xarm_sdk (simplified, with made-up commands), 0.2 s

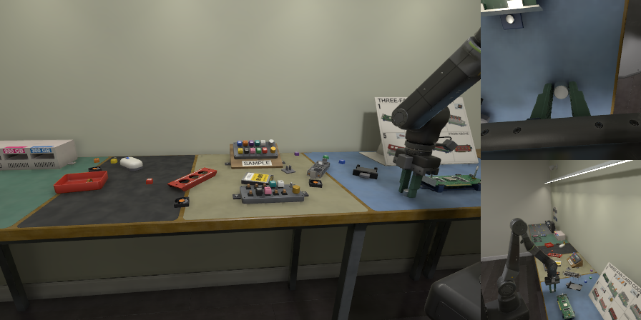R 380 -93 15, 0 0 -100, -96 27 0, 23. Base. Camera -33 616 323, 88 -35 -31, -37 -93 1
arm.set_servo_cartesian([379.8, -92.5, 15.0, -179.7, 0.0, -105.7])
arm.set_gripper_position(180)
base.move(0.0, 0.0, 0.0)

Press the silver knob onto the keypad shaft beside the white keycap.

arm.set_servo_cartesian([379.7, -92.5, 15.0, -179.7, 0.0, -105.7])
arm.set_gripper_position(0)
